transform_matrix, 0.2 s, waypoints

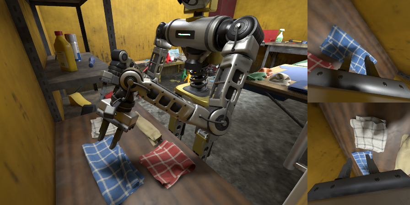R 453 -121 972, 48 21 -85, -87 2 -49, 41. L 527 141 956, 45 -7 -89, 50 -80 32, 37. Base. Camera 580 518 1269, -45 -76 -46, -85 52 -2
right matrix: 0.082 -0.871 0.485 0.453 -0.978 0.024 0.209 -0.121 -0.194 -0.491 -0.849 0.972; gripper: 0.041
left matrix: 0.739 0.502 0.450 0.527 0.590 -0.804 -0.071 0.141 0.326 0.318 -0.890 0.956; gripper: 0.037
base: 0.000 0.000 0.000

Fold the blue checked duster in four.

left matrix: 0.764 0.466 0.446 0.533 0.548 -0.833 -0.068 0.129 0.340 0.297 -0.892 0.951; gripper: 0.040
